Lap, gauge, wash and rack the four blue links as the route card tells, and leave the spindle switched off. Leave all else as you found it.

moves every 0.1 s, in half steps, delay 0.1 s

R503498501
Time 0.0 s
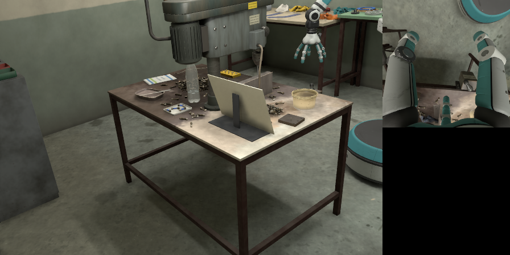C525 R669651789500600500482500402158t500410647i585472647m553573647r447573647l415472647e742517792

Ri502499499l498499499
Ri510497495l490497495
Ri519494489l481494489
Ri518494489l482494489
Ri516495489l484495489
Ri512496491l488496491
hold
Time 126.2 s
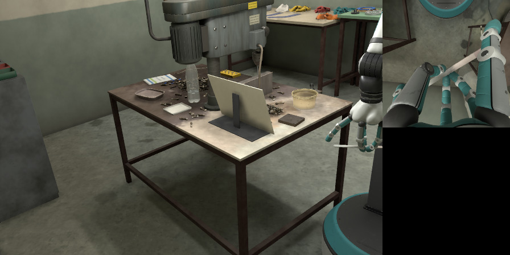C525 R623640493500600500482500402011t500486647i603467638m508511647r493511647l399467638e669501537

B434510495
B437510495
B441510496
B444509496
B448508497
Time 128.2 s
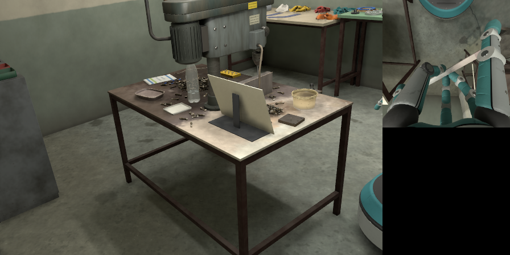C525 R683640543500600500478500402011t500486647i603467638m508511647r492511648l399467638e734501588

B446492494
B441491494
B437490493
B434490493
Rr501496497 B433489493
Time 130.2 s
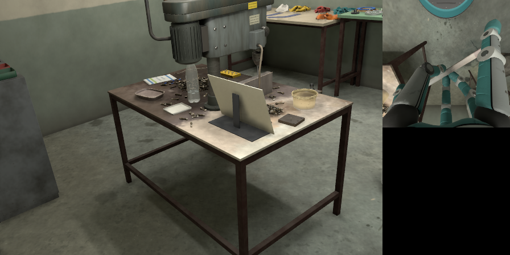C525 R749640631500600500471500404011t500486647i603467638m508511647r492511647l399467638e803501672

B499486500
B498481500
B498476500
B498471500
B498467500
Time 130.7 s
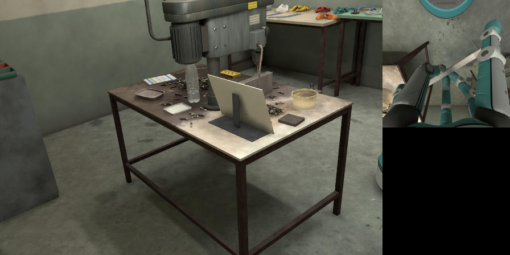C525 R743640640500600500471500404011t500486647i603467638m508511647r492511647l399467638e798501679

B498463500
B498459500
B497454500
B497450500
B497447500
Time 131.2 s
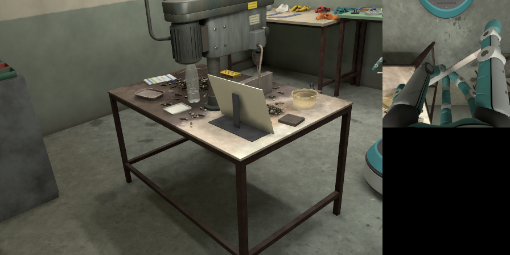C525 R730640658500600500471500404011t500486647i603467638m508511647r492511647l399467638e786501697

B497444500
B496440501
B496437501
B496435500
B496433500
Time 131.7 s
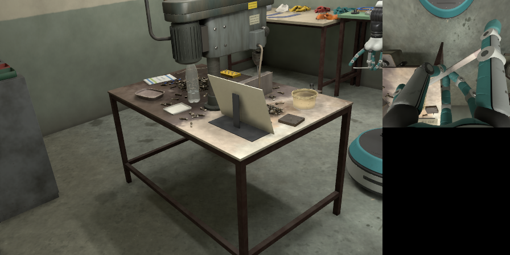C525 R712640686500600500471500404011t500486647i603467638m508511647r492511647l399467638e768501723

B496431500
B496430500
B496428500
B496427500
B495427500
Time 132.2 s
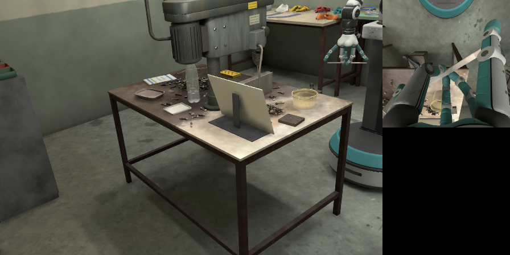C525 R691640718500600500471500404011t500486647i603467638m508511647r492511647l399467638e747501755

B495427500
B496427500
B496428501
B496429501
B496430500
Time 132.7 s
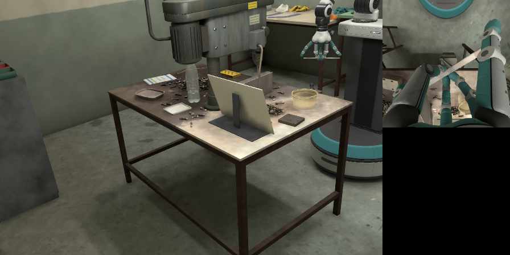C525 R668640752500600500471500404011t500486647i603467638m508511647r492511647l399467638e725501789

B496431500
B496433500
B496436500
B496439500
B496441500
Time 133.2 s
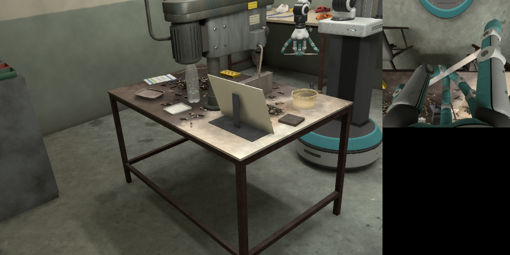C525 R648640783500600500471500404011t500486647i603467638m508511647r492511647l399467638e704501821

B496444500
B497448500
B497451500
B498455500
B498459500
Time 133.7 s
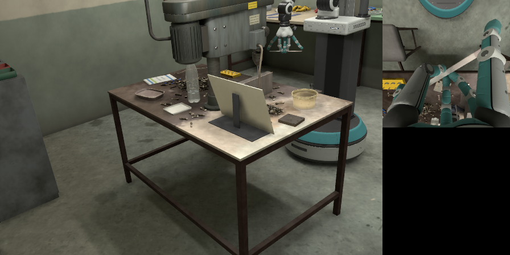C525 R632640808500600500471500404011t500486647i603467638m508511647r492511647l399467638e687501846

B498464500
B498469501
B498473501
B498477500
B499482499
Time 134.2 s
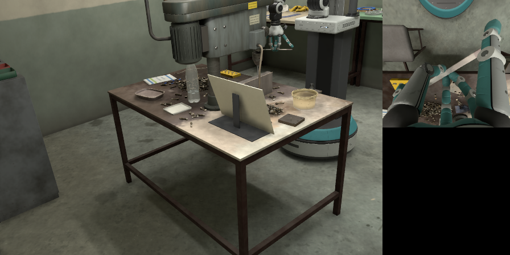C525 R622640821500600500471500404011t500486647i603467638m508511647r492511647l399467638e676501862

B500488500
B500493500
hold
hold
R500500500
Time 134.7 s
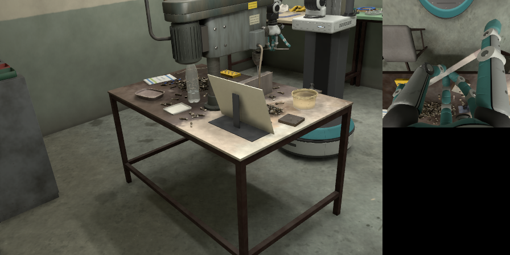C525 R619640827500600500471500404011t500486647i603467638m508511647r492511647l399467638e673501867

R491504492498508501500m498496498
R477510482496518501500
R459520465493532504500
R445530451491544505500
R436534442489552504500
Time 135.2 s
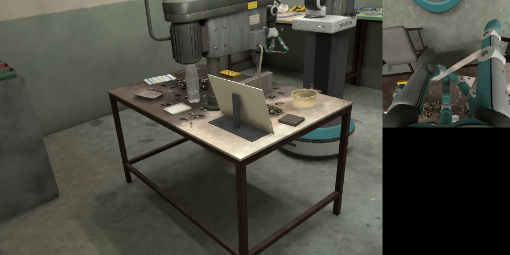C525 R612644820498600496454496411011t500486647i603467638m508511647r492511647l399467638e669504864

R430536437486556503500
R428536436484556503500
R429536435484556503500
R430536437484556501500
R432536437483554499500
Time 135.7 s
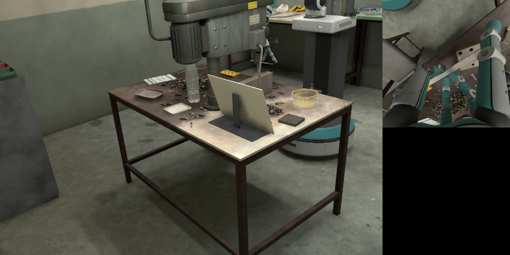C525 R593654802492599487416486448011t500486647i603467638m508511647r492511647l399467638e655517853

R443530437485548499500
R457524436487538500500
R479512438492524501500
R496504440494510502500
R508498442
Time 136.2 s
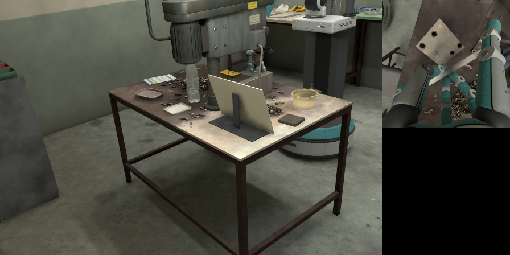C525 R581661783487597481403484482011t500486647i603467638m508511647r492511647l399467638e647531844

R510498450498500501500
R509498463
R505498477
R503496490
R502498499
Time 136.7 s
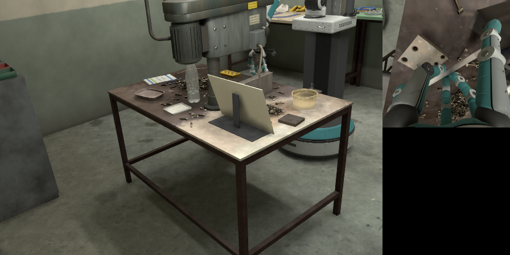C525 R583661772486597480403483483011t500486647i603467638m508511647r492511647l399467638e648535839

hold
hold
hold
hold
hold
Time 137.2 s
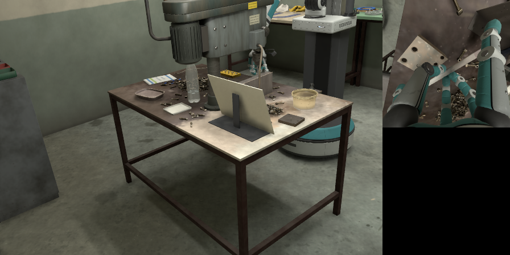C525 R583662772486597480403483482011t500486647i603467638m508511647r492511647l399467638e649535838

R499498504
hold
hold
hold
R496494501
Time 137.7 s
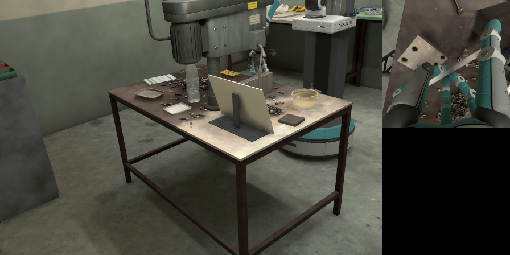C525 R583662772486597480403483483011t500486647i603467638m508511647r492511647l399467638e648535839

R490492501
R484490501
R480490498
R480492498
R483496499t500504498m499495498r501497499
